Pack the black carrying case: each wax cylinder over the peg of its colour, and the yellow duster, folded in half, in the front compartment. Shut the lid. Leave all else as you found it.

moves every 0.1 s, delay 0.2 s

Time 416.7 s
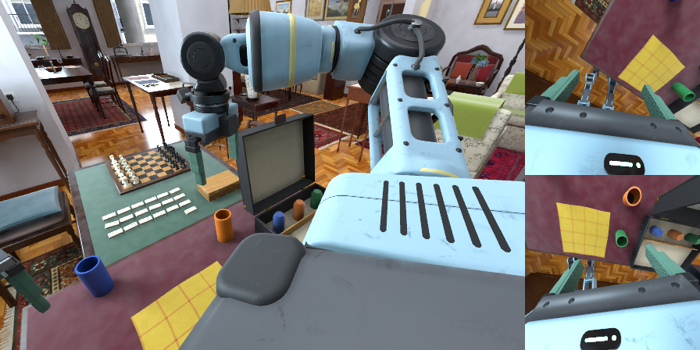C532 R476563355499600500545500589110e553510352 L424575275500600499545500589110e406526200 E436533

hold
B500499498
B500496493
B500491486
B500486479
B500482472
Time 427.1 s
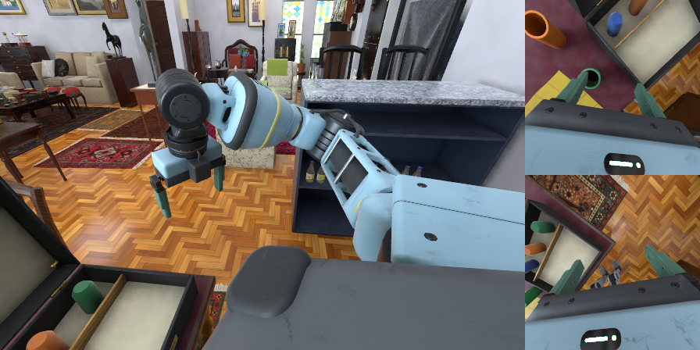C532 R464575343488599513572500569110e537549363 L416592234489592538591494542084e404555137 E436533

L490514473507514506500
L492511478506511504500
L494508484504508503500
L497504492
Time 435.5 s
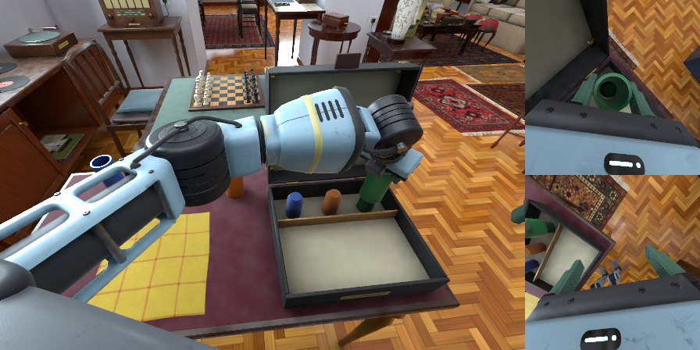C546 R605570289510599514582500443110e639543220 L573602346540585535565500424054e476556308 E515546

L500520500
L499511500
hold
L500501500
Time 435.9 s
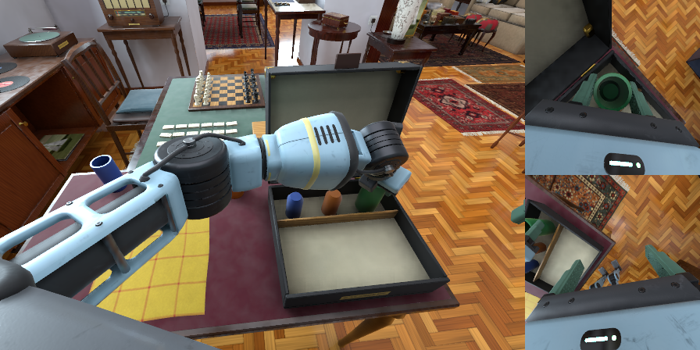C546 R605570289510599514582500443110e639543220 L573612346540585535565500424054e476560307 E515546

hold
L500501500500500500522
hold
hold
hold
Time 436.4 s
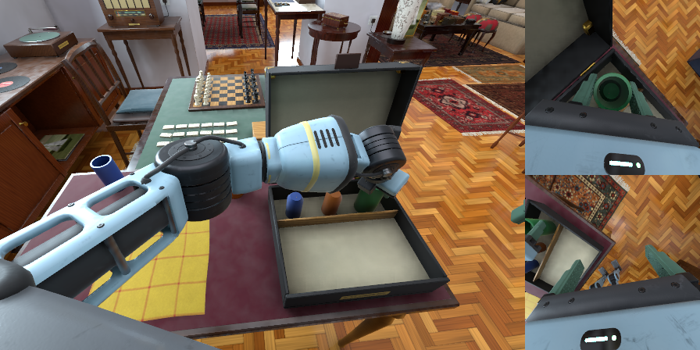C546 R605570289510599514582500443110e639543220 L573612346540585535565500424067e476560307 E515546

L499498499
L495490496e493499505
L490479492e486494509
L483469488e479488513
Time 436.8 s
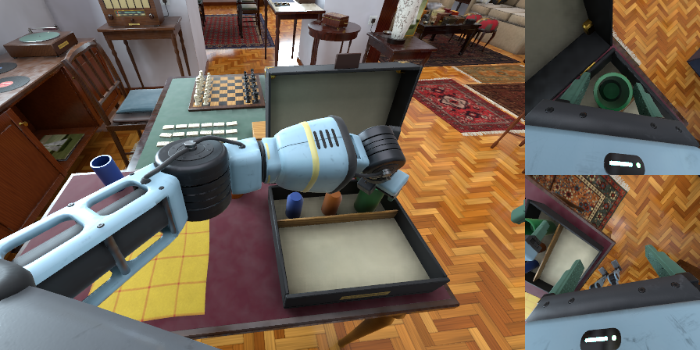C546 R605570289510599514582500443110e639543220 L572612345541585535565500424076e474560307 E515546

L476464485499498500508
L464471487498494501500
L454480490498490501500
L448489494498487501500
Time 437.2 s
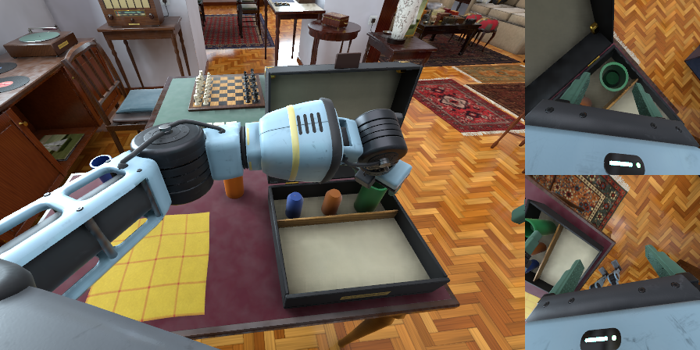C546 R605570288510599514582500443110e639543220 L561597339539585536568500427084e463554314 E515546

L446493495497486501500
L445495496496486502500
L445495496497486502500
L445496495497486502500
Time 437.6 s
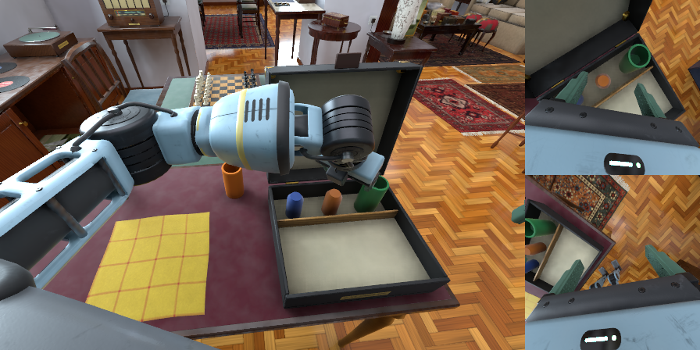C546 R605570288510599514582500443110e639543220 L542593337532586539579498439084e445552318 E515546

L444496495497485501500
L444496497497485501500
L445496499496485502500
L445497502496484502500
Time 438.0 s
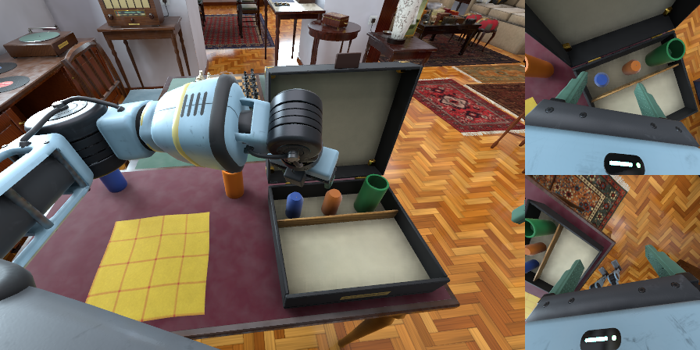C546 R605570288510599514582500443110e639543220 L518591335522588542590497457084e427551318 E515546

L445499507497483502500
L448502514497482502500
L453504521496482502500
L462507529496483501500
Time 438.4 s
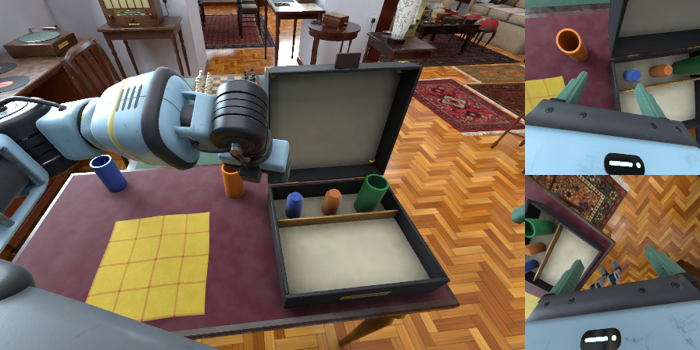C546 R605570288510599514582500443110e639543220 L495590337510590542598498480084e411550315 E515546

L471508534497484501500
L482508530498488501500
L491507523499492501500
L497504512
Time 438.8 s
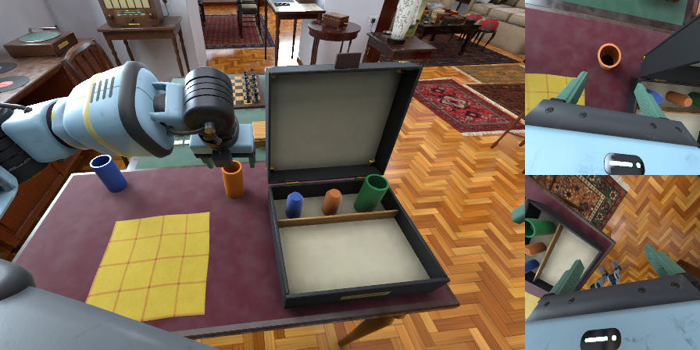C546 R605570288510599514582500443110e639543220 L480593349499592538600499505084e405551313 E515546

L499501504
L500500500500500500500
L500500500
L500502501
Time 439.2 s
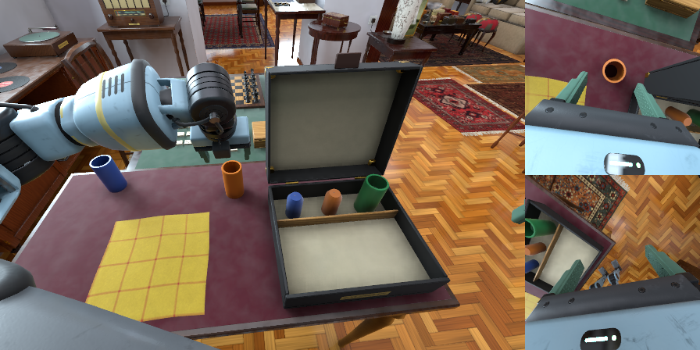C546 R605570288510599514582500443110e639543220 L478594354496593537600500510084e406551313 E515546

L500509504
L500518507
L501525509
L501528511
